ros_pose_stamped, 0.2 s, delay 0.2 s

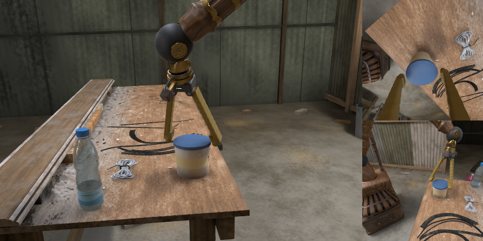R 735 469 115, 14 -37 -92, 93 36 0, 129. Camera 135 1207 462, 63 -72 -29, -76 -65 -3
pose: {position: {x: 0.7345, y: 0.4695, z: 0.1150}, orientation: {x: 0.553, y: 0.808, z: -0.115, w: 0.167}}
gripper: {position: 0.1295}

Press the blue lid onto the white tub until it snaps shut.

pose: {position: {x: 0.7342, y: 0.4698, z: 0.1197}, orientation: {x: 0.553, y: 0.808, z: -0.115, w: 0.167}}
gripper: {position: 0.1400}
